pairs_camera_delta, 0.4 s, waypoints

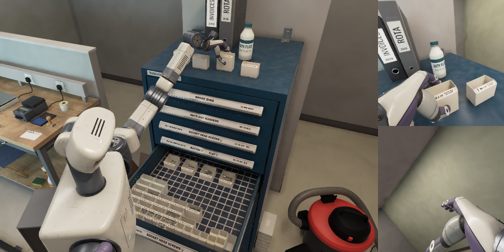R -53 150 262, 65 -41 64, 74 16 -65, 96, tips 15 -12 123, 21 106 124, 4 106 125, -13 107 122, -28 104 102. L 187 -336 1356, 57 69 45, -46 72 -51, 37, tips 16 -19 124, 21 -72 125, 4 -70 125, -13 -67 122, -28 -90 109. Base. Camera 1277, -2 -80 -60

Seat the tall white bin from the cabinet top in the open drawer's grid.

R: position x=+0 y=+0 z=+0 | L: position x=-5 y=-25 z=-30 rotation rx=+0.1 ry=+0.0 rz=+0.0 grip=-14 thumb thumb_x=+1 thumb_y=-18 thumb_z=-4 index index_x=+0 index_y=+11 index_z=-2 middle middle_x=+0 middle_y=+5 middle_z=-2 ring ring_x=+0 ring_y=+3 ring_z=-1 little little_x=+0 little_y=+0 little_z=+0 | base forward=+0 left=+0 turn_left=+0.0
